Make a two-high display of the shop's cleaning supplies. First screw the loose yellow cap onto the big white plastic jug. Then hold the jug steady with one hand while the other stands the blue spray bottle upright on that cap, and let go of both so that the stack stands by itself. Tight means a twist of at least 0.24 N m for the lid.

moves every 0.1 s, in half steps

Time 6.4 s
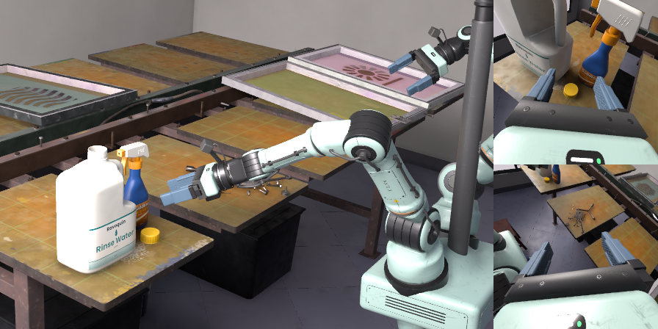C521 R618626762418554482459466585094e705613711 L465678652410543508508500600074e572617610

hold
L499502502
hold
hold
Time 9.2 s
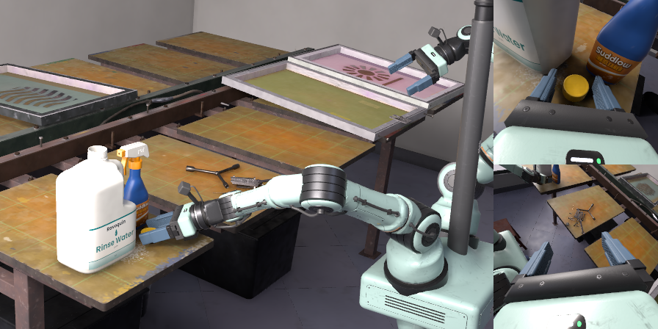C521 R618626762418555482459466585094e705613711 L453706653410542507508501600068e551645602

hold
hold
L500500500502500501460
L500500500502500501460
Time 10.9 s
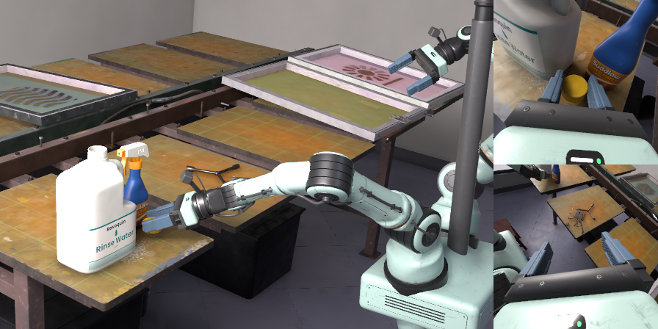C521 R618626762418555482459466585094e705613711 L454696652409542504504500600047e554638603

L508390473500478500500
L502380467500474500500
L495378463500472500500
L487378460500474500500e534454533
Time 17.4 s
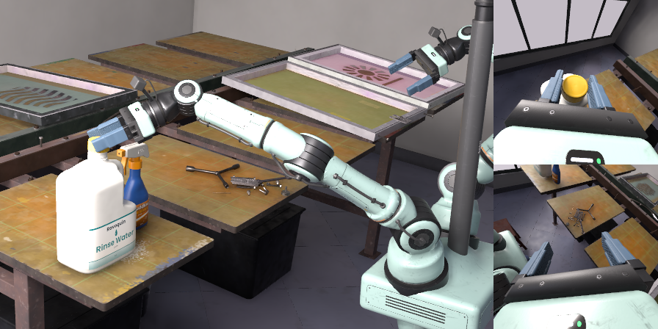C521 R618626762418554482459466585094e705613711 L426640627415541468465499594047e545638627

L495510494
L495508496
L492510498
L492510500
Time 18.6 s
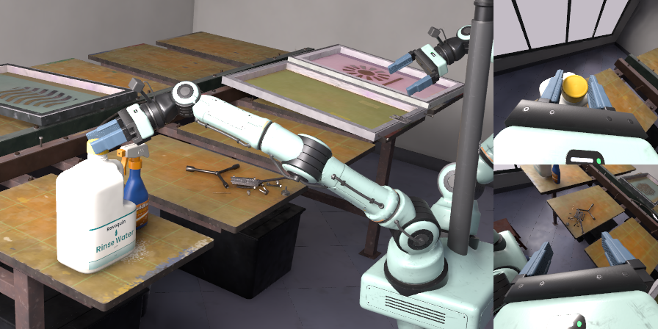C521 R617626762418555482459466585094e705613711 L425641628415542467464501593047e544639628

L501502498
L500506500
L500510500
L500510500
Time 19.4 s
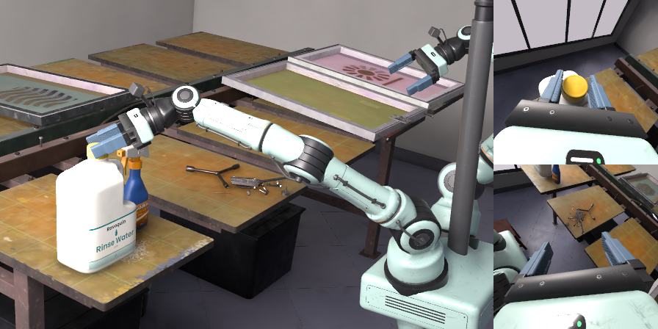C521 R618626762418555482459466585094e705613711 L425643628415541468465500594047e545639626

L500514500
L500514500501500498500
hold
L498514499
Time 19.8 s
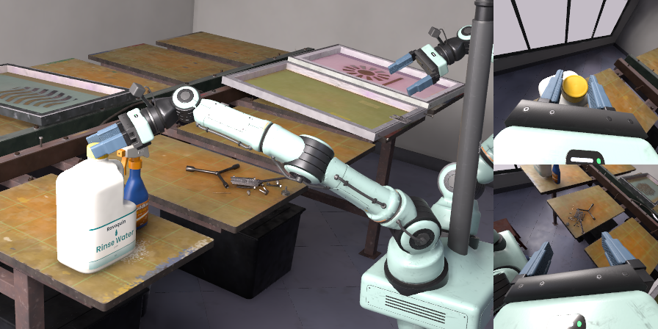C521 R618626762418555482459466585094e705613711 L425643628415541468465500594046e545638625

L496512499
hold
L496510499
L498502499500500500500
hold
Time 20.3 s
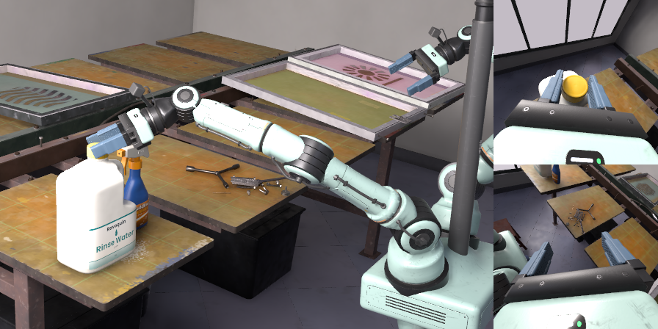C521 R618626762418554482459466585094e705613711 L425643628415541468465500594046e545639626

hold
hold
hold
L498502501500512500500
L497502503500526500500
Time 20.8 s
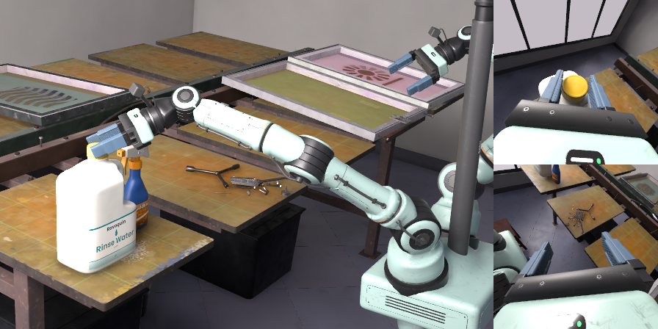C521 R618626762418554482459466585094e705613711 L425643628414541469466500594046e545638625

L496504505500540500500
L496504507500548500500
L498504508500552500500
L498504508500554500500
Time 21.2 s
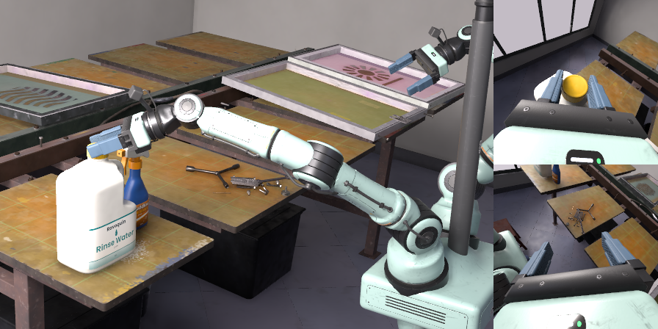C521 R618626762418554482459466585094e705613711 L425643629409541495495500600046e549638614

L498502508500554500500
L498502508500552500500
L498502506500546500500
L499502504500538500500
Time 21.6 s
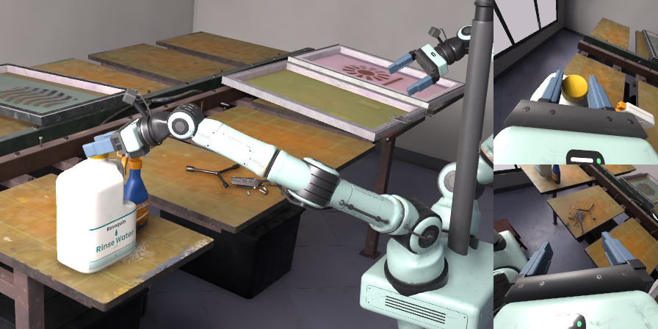C521 R618626762418555482459466585094e705613711 L425644630412541525528500596046e547646609

L499502504500524500500
hold
hold
L498502499
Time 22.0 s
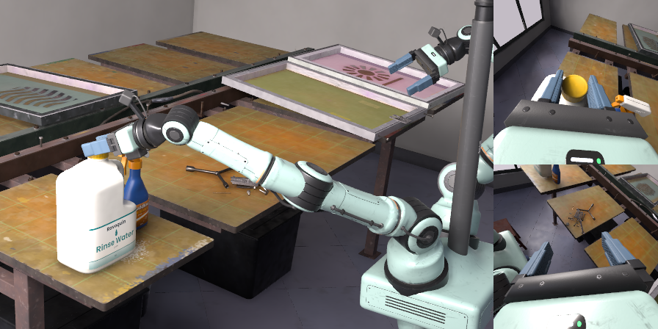C521 R618626762418554482459466585094e705613711 L425644631416541535538500593046e544649612

hold
L498502499500500500512
hold
hold
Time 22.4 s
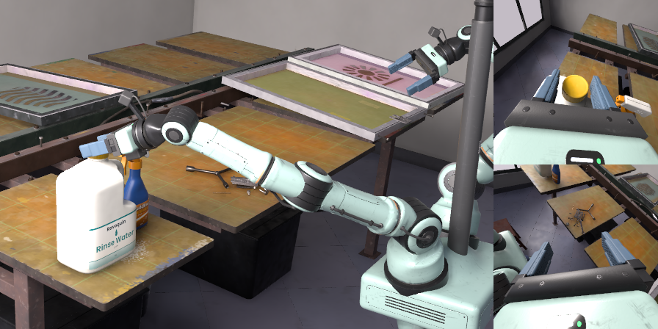C521 R618626762418555482459466585094e705613711 L425644630416541535538500593058e544649612

hold
L500500500500498500500
L503500497501486504500
L506502494501472509500
L508504494501462511500
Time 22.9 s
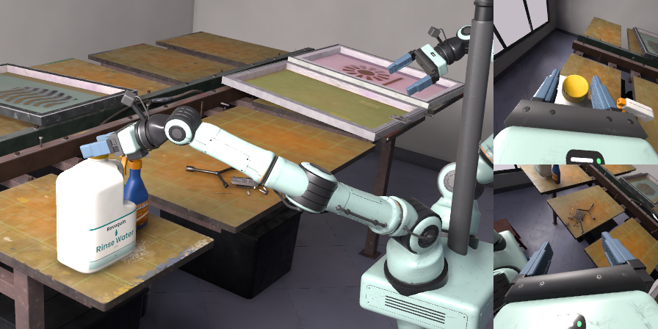C521 R617626762418555482459466585094e705613711 L425644630412539527530500596058e547646607

L505506497503456511500
L501504498503454511500
L499502496503452511500e515450538
L500500494502446513500
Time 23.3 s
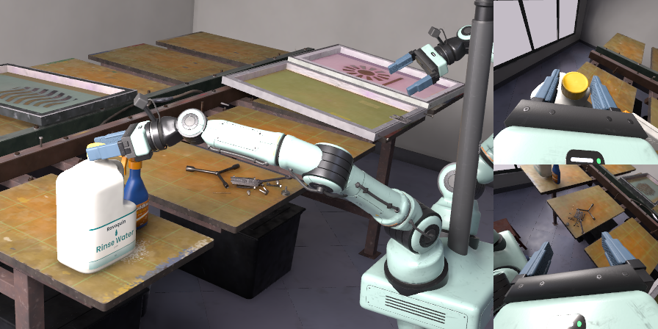C521 R618626762418555482459466585094e705613711 L426645629405532501501501600058e553635609

L499500491499438516500
L499494491496430520500
L500494492494422521500
L502496492492422520500
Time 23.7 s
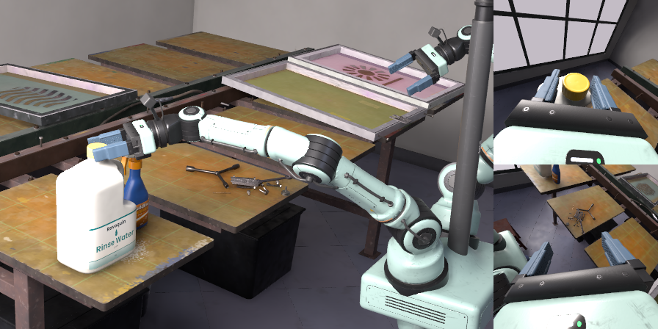C521 R618626762418555482459466585094e705613711 L426644627411521460459501591058e547637622

L504500495493432517500
L505500497492446512500
L507502498496466507500
L506502500497484503460
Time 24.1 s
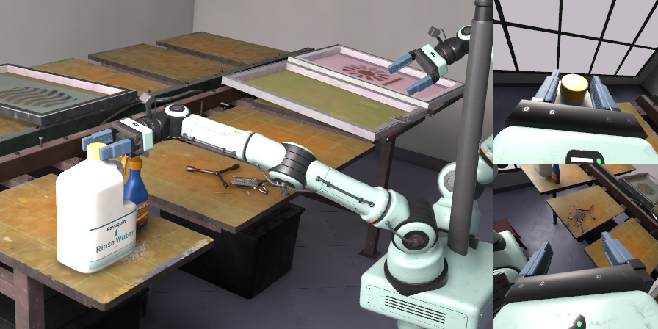C521 R618626762418555482459466585094e705613711 L426644627429511430430500571058e538650643

L503502497500496500460
R501500498 L501502498500500500460
L500502500500500500490
L498502499500502500490
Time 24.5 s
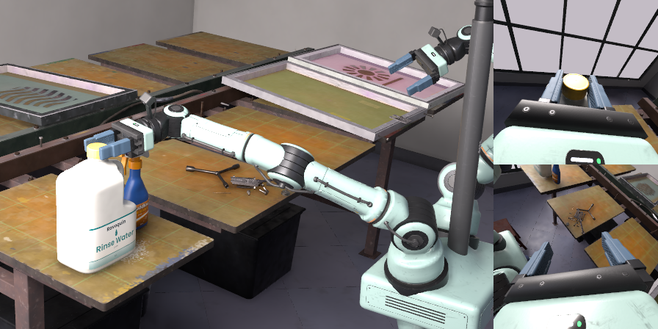C521 R618626762418555482459466585094e705613711 L427644627431510429428500570046e537651644

L496502501500516500490
L495500503500530500500
L495500503500546500500
L494500505500556500500
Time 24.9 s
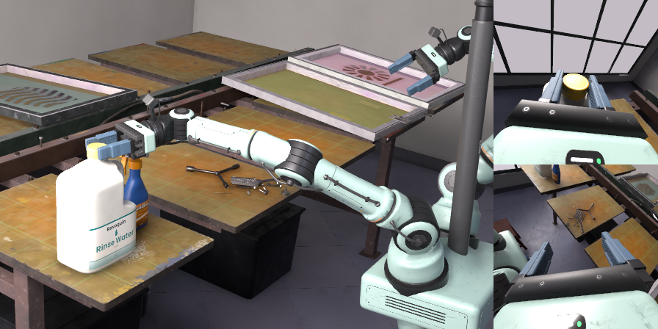C521 R618626761418554482459466585094e705613711 L426644627420510441440500580046e542643632

L494502505500562500500e558444399
L496502507500562500500
L496502507500562500500
L498502508500562500500
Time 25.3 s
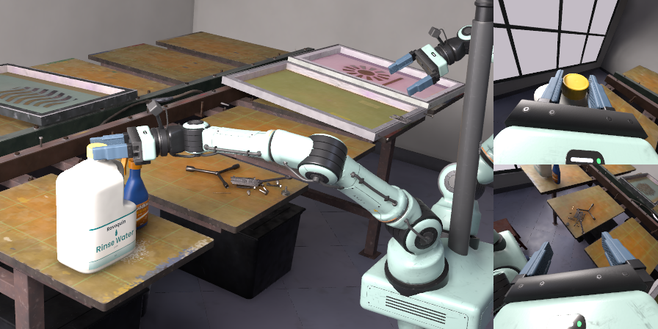C521 R618626762418554482459466585094e705613711 L426644628403510477476500597046e552633615

L498502508500562500500
L498502508500560500500
L500502508500560500500
L500502508500562500500
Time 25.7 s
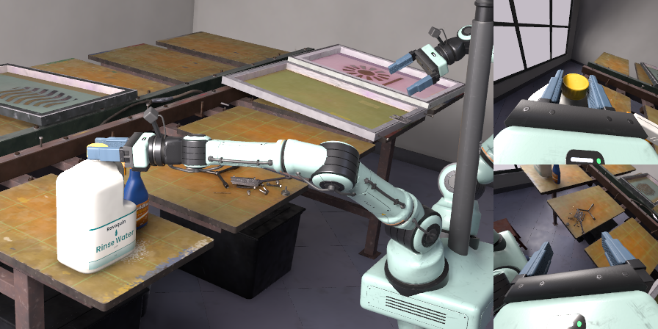C521 R618626762418554482459466585094e705613711 L426644629402510516516500599046e557635605

L500502508500562500500
L500500506500560500500
L501500504500552500500
L501502504500544500500
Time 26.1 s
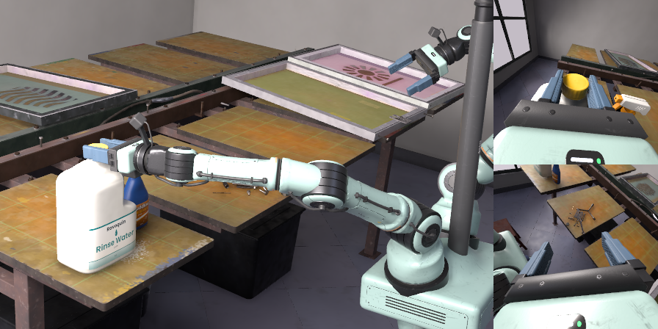C521 R618626762418555482459466585094e705613711 L426644631415510552552500585046e551644603

L501502502500526500500
hold
hold
hold
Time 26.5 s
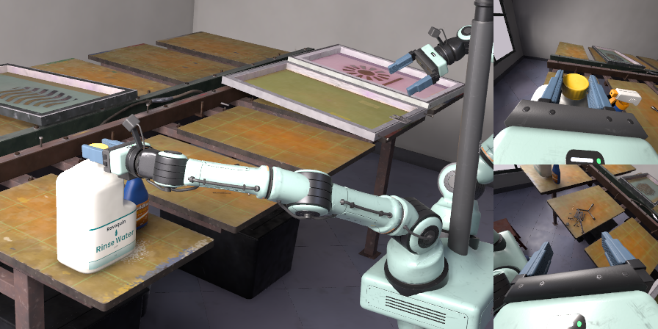C521 R618626762418555482459466585094e705613711 L426644631422510561562500579046e545651607

hold
L500502500500502500513
hold
hold
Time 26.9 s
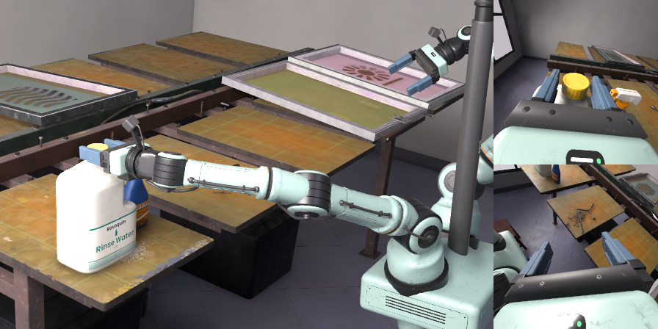C521 R618626762418555482459466585094e705613711 L426645631422510562562500578059e545651608

hold
L500498500500496500500
L498498499500484500500
L497498497500470500500
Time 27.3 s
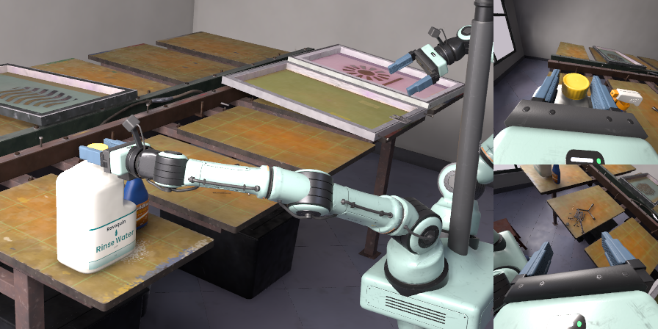C521 R618626762418555482459466585094e705613711 L426644631420510559559500580059e547649606

L497500495500458500500
L497500495500444500500
L497502495498432499500
L497504495499420498500e519438541
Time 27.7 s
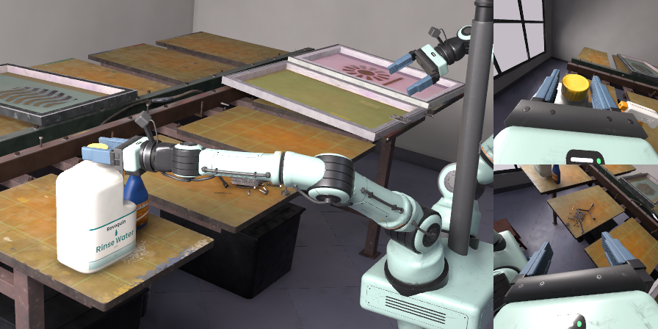C521 R618626761418555482459466585094e705613711 L425644630405510529530500596059e555638603

L499500489500410500500
L500496485499402502500
L503500484500398500500
L506502487501402498500
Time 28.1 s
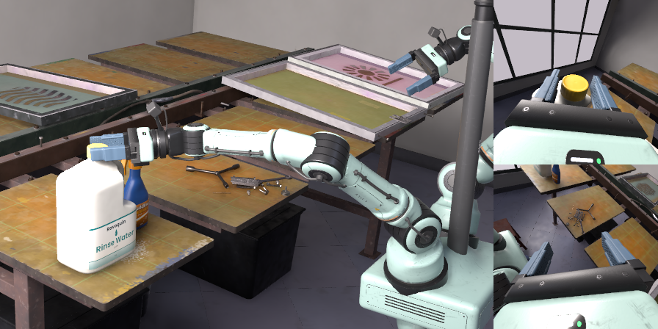C521 R618626762418555482459466585094e705613711 L425644628405510470470500595059e551633617

L507502492501420498500
L505502497500440500500
L505502497500454500500
L506502500500470500500
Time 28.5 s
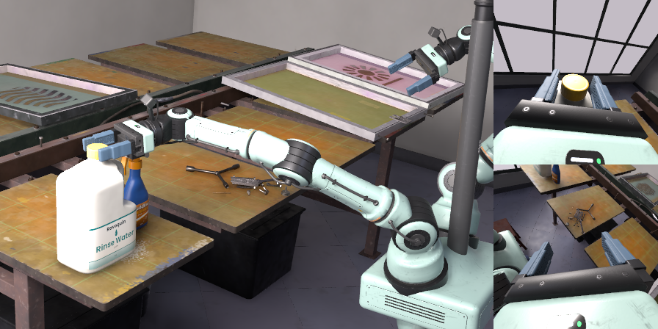C521 R618626762418555482459466585094e705613711 L426644627426511433433500574059e539647639

L504502501500486500460
L502498499499496502460
L501500498499500502460
L498500499500500500490
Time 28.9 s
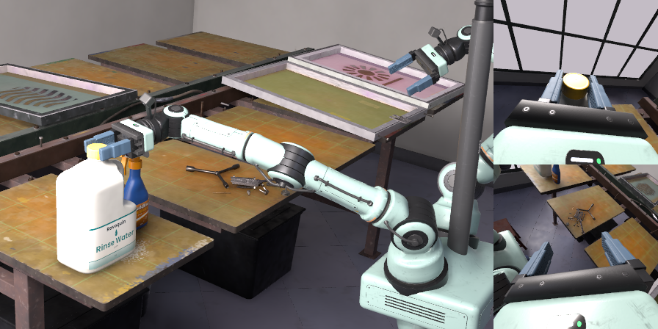C521 R618626762418555482459466585094e705613711 L427644627431511429428500570046e537650644

L498500499500500500490
L498500499499500502490
hold
hold
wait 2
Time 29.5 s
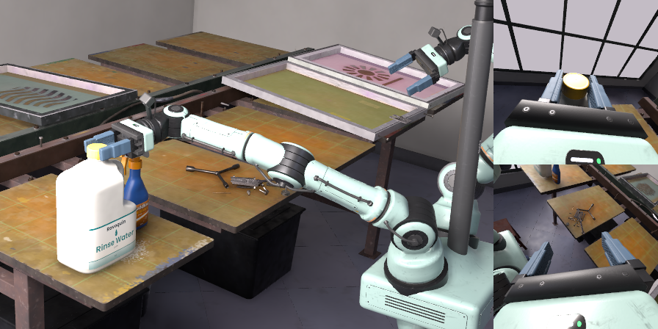C521 R618626762418555482459466585094e705613711 L427644627431511429428500570046e537650644

hold
L496498501500516500500
L495498503500532500500
L493498502499548502500
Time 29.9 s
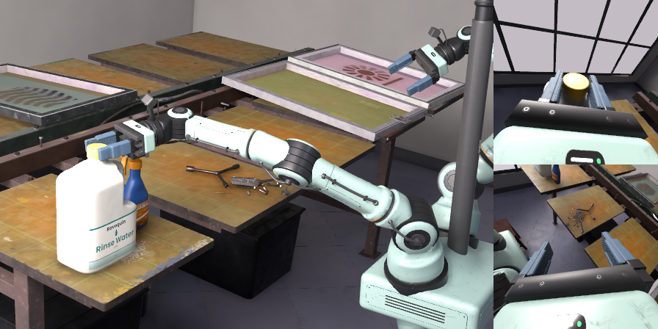C521 R618626762418555482459466585094e705613711 L427645627423511438437500578046e540645637

L494498505499556502500
L494498506499560502500
L494498506499562502500
L496498507499562502500
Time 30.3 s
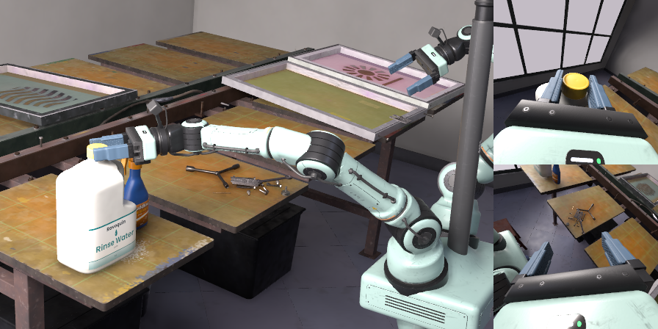C521 R618626762418554482459466585094e705612711 L426645628405511471471500596046e550633619

L496498507499562502500
L497500510499562502500
L497500510499562502500
L499500510500562500500
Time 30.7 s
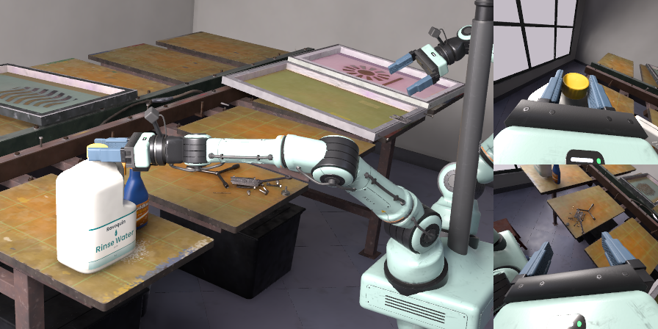C521 R618626761418554482459466585094e705612711 L426645629401511511511500599046e557631608

L500500508500562500500
L500500508499560502500
L500498506499560502500
L500498506499552502500
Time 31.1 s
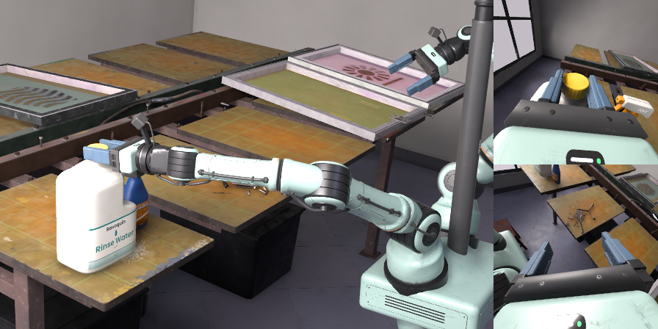C521 R618626762418555482459466585094e705613711 L426645630413511549549500587046e553642601

L501498504499544502500
L501500502499526502500
hold
hold
